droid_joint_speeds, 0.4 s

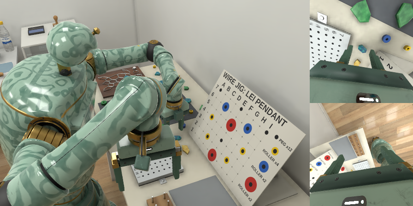R joints 167 68 -117 101 -128 155 -137, 419 -400 314, 0 1 -100, -97 -26 -1, 110. L joints 105 30 -92 110 122 -107 55, 479 93 43, 0 0 -100, 86 51 0, 51. Torso joints 192. Base. Camera 473 -843 812, -6 83 -56, 100 3 -5

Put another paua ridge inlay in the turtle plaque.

[0.00, 0.00, 0.00, 0.00, 0.00, 0.00, 0.00, 0.00, -0.01, 0.00, 0.00, -0.01, -0.01, 0.01, 0.00, 0.54, 0.000, 0.000, 0.000, 0.000]
